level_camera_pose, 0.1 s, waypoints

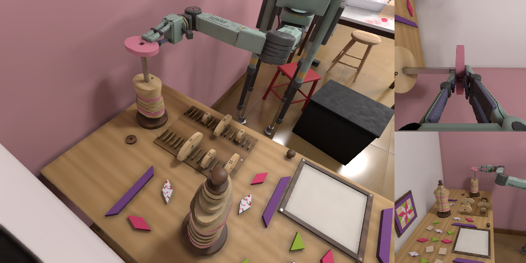R -139 363 706, -58 1 -81, -1 -100 -1, 15. Base. Camera 695, 4 76 65, 100 -6 0
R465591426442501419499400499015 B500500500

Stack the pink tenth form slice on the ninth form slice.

R465595426442502419499400499008
